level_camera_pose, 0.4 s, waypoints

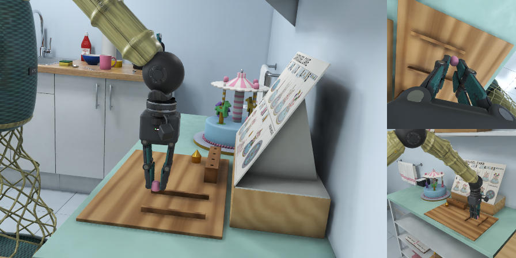R -55 329 817, 0 100 0, -100 0 5, 18. Base. Camera 1244, 2 25 97, 100 -8 0
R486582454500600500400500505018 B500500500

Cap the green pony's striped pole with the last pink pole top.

R495572482500600500407500463000
